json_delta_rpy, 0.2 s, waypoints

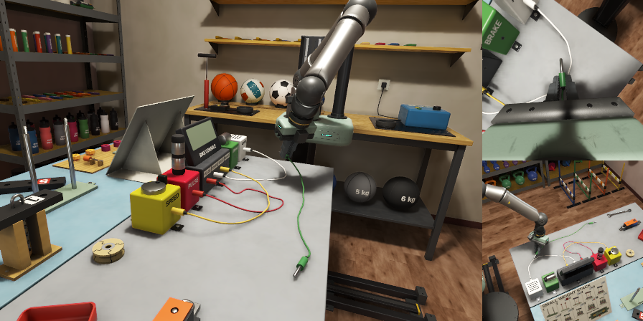R 484 2 76, -32 -25 -91, -63 78 0, 12. Base. Camera 1398 118 347, -91 -26 -32, -29 95 5

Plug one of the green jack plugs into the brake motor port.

{"arm": {"position": {"x": -0.7, "y": -40.2, "z": -0.8}, "rotation": {"roll": 0.1, "pitch": 0.1, "yaw": 17.0}, "grip": 0.00}, "base": {"forward": 0.0, "left": -0.2, "turn_left": 0.0}}
